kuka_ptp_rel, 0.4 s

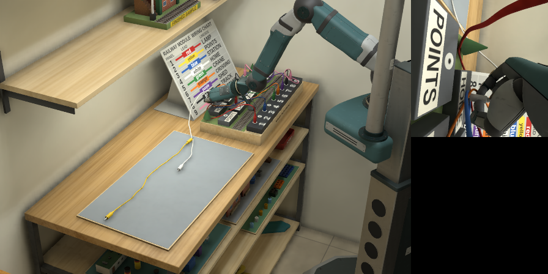R joints -27 53 104 -38 -56, 650 282 900, 70 -20 -69, 36 93 10, 0, tips 14 35 106, 19 55 107, 7 45 63. Torso joints 697. Base. Camera -1200 1541 2102, 71 -47 -52, -55 -84 0

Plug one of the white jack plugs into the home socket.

PTP_REL {A1 0.13, A2 -0.49, A3 0.34, A4 0.13, A5 -0.05}
SET_thumb({thumb_x -1.4, thumb_y -2.0, thumb_z 1.2})
SET_index({index_x -0.6, index_y 1.5, index_z 1.4})
